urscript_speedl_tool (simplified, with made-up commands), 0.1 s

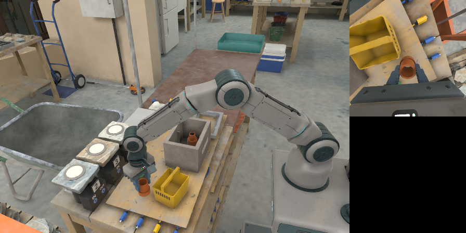R -164 769 669, 1 100 0, -70 0 -71, 40. Base. Camera 867, -3 57 82, 100 6 0

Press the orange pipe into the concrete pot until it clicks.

speedl(in_tool([-0.011, -0.050, -0.211, -0.01, -0.01, 0.17]), a=5)
rq_move(186)
set_base([0.000, 0.000, 0.00])
